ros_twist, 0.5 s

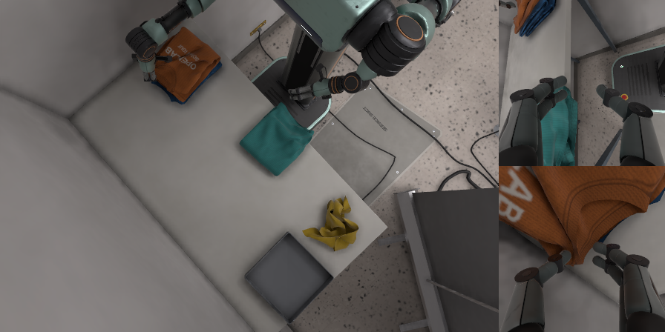R 445 -326 75, 9 -13 -99, 65 76 -4, 32, tips 0 -25 145, 12 24 146, -12 24 146. L 98 93 45, 49 -55 -68, -79 6 -62, 43, tips 0 31 146, 12 -30 147, -12 -30 146. Base. Camera 513 274 1322, -7 -7 -99, -74 68 0

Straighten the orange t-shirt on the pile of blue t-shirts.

right_twist: {linear: {x: 0.001, y: 0.001, z: 0.042}, angular: {x: 0.00, y: 0.00, z: 0.00}}
right_gripper: {position: 0.032}
right_thumb: {thumb_x: 0.000, thumb_y: 0.000, thumb_z: 0.000}
right_index: {index_x: 0.000, index_y: 0.000, index_z: 0.000}
right_middle: {middle_x: 0.000, middle_y: 0.000, middle_z: 0.000}
left_twist: {linear: {x: 0.000, y: 0.000, z: 0.000}, angular: {x: 0.00, y: 0.00, z: 0.00}}
left_gripper: {position: 0.044}
left_thumb: {thumb_x: 0.000, thumb_y: 0.000, thumb_z: 0.000}
left_index: {index_x: 0.000, index_y: 0.000, index_z: 0.000}
left_middle: {middle_x: 0.000, middle_y: 0.000, middle_z: 0.000}
cmd_vel: {linear: {x: 0.000, y: 0.000}, angular: {z: 0.000}}
